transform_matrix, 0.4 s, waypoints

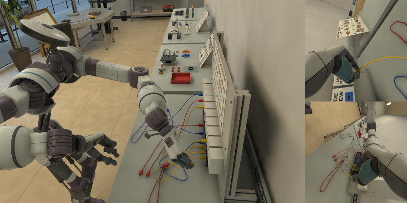R 535 -475 1143, 65 4 -76, 1 100 6, 8, tips 21 38 153, 23 79 155, 8 54 93. L 838 -359 1019, 64 9 -76, -20 98 -5, 0, tips 21 -42 153, 26 -71 155, 9 -55 79. Base. Camera 837 -1181 1830, -15 85 -50, 99 14 -6
right matrix: -0.764 0.008 0.645 0.535 0.044 0.998 0.039 -0.475 -0.644 0.058 -0.763 1.143; gripper: 0.008; thumb: 0.021 0.038 0.153; index: 0.023 0.079 0.155; middle: 0.008 0.054 0.093
left matrix: -0.738 -0.205 0.643 0.838 -0.189 0.977 0.095 -0.359 -0.648 -0.052 -0.760 1.019; gripper: 0.000; thumb: 0.021 -0.042 0.153; index: 0.026 -0.071 0.155; middle: 0.009 -0.055 0.079
base: 0.000 0.000 0.000

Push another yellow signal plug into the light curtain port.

right matrix: -0.765 0.009 0.645 0.535 0.043 0.998 0.038 -0.475 -0.643 0.057 -0.764 1.143; gripper: 0.009; thumb: 0.021 0.038 0.154
left matrix: -0.769 -0.005 0.640 0.864 -0.039 0.998 -0.040 -0.362 -0.639 -0.056 -0.768 1.040; thumb: 0.026 -0.063 0.146; index: 0.028 -0.050 0.147; middle: 0.009 -0.055 0.078
